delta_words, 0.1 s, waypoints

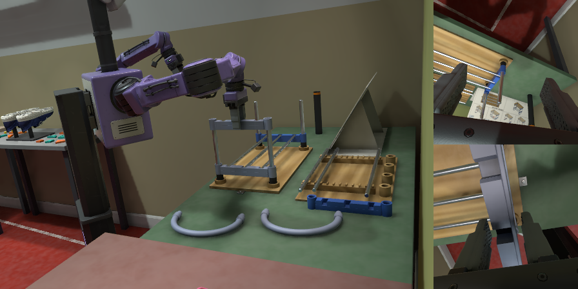R 44 308 1336, 0 100 0, -45 0 -89, 40. L -177 171 1807, 38 92 -6, 17 0 99, 94. Base. Camera 543, -3 27 96, 99 12 0

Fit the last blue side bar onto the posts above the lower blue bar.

R up 20 tipaway 0 L right 1 near 1 tipaway 0 B500500500
